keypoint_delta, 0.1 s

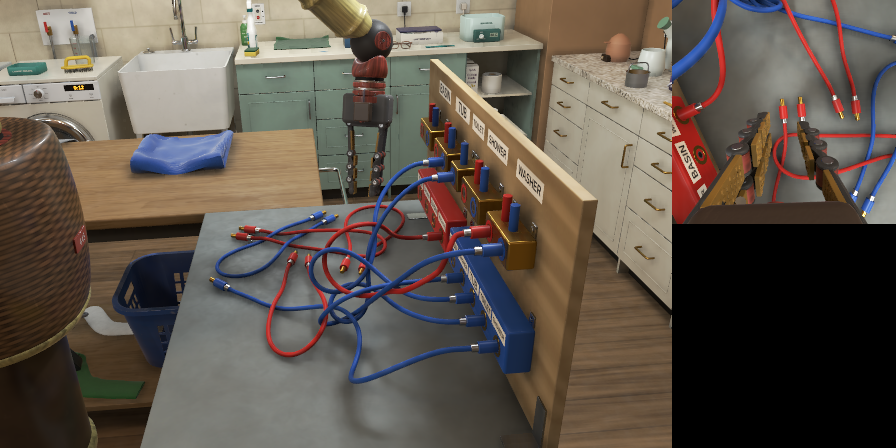R 39 476 1157, -8 97 -24, -95 0 31, 31. Base. Camera 664, -2 44 90, 100 4 0

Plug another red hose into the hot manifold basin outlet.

R499529502503501503502501501
